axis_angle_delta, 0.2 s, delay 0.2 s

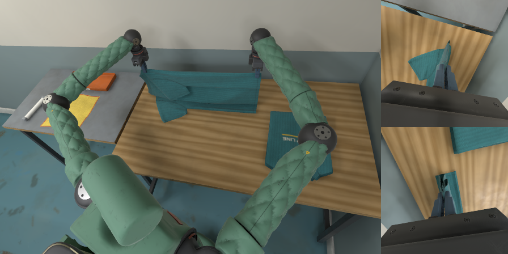R 951 -3 234, 0 -1 -100, -95 -32 0, 4. L 746 591 234, 0 1 -100, 95 33 0, 4. Base. Camera 71 -327 1078, 43 43 -80, 54 -83 -16

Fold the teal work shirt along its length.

right position: -2.6 -1.0 -2.5; rotation: 0.05 0.99 -0.11 0.1; gripper: 0.0
left position: -2.7 -0.9 -2.6; rotation: -0.39 0.91 -0.16 0.1; gripper: 0.0
base: 0.0 0.0 0.0
